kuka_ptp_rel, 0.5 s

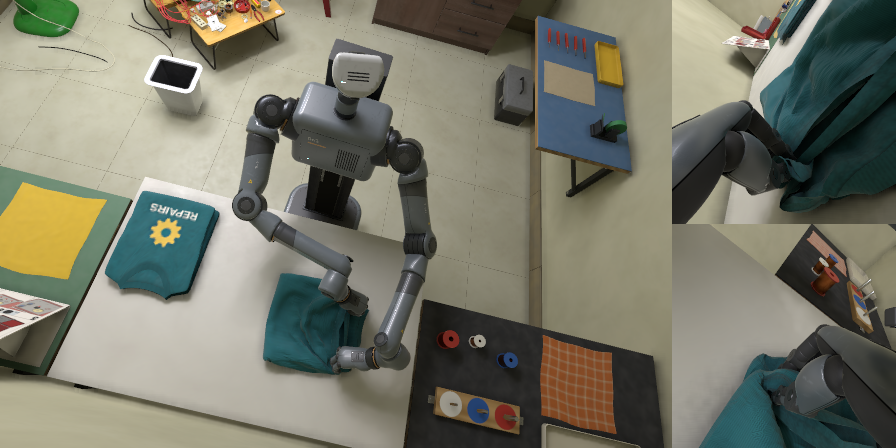R joints 66 11 -71 80 70 -54 -10, 498 211 24, 0 -6 -100, 7 100 -6, 1, tips 15 37 124, 24 54 125, 6 54 126, -13 48 121. L joints 43 36 -22 62 89 -69 -82, 697 219 27, 29 -15 -95, -11 97 -19, 0, tips 11 -39 123, 24 -48 124, 6 -55 128, -13 -48 121. Torso joints 621. Base. Camera 789 56 1324, -40 1 -92, -26 96 13

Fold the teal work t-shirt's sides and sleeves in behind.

R: PTP_REL {A1 1.17, A2 -3.96, A3 -0.21, A4 -4.32, A5 -0.06, A6 0.39, A7 -0.05}
R: GRIP(0.0)
L: PTP_REL {A1 -0.50, A2 1.38, A3 0.68, A4 -0.36, A5 0.12, A6 -0.81, A7 -0.58}
